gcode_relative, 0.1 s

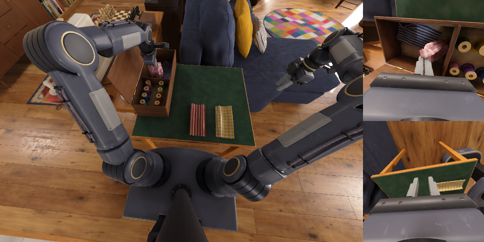R 505 -442 182, 2 20 -98, -100 7 0, 26. L 614 217 167, 36 0 -93, -93 -1 -36, 2. Base. Head 6 64. Camera 35 5 655, 43 4 -90, 10 -99 0

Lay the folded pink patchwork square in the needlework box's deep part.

T2 G91 G1 X8.5 Y0.2 Z-9.6 A0.2 B0.2 C0.0 S3.1
